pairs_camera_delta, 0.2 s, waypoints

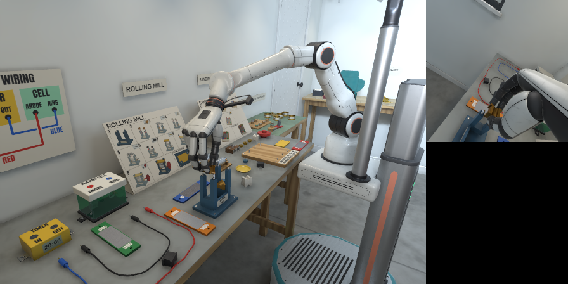R -16 76 841, 3 97 22, -57 20 -79, 21, tips 21 46 176, 34 88 178, 9 88 178, -15 61 80, -31 60 73. Base. Camera 527, 0 -94 -33

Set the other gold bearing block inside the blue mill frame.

position x=+0 y=+8 z=+2 rotation rx=-0.2 ry=-0.7 rz=-0.7 grip=-15 thumb thumb_x=+2 thumb_y=+22 thumb_z=-7 index index_x=-1 index_y=-10 index_z=-3 middle middle_x=-1 middle_y=-11 middle_z=-4 ring ring_x=+0 ring_y=+1 ring_z=+0 little little_x=+1 little_y=+0 little_z=+0 | base forward=+0 left=+0 turn_left=+0.0
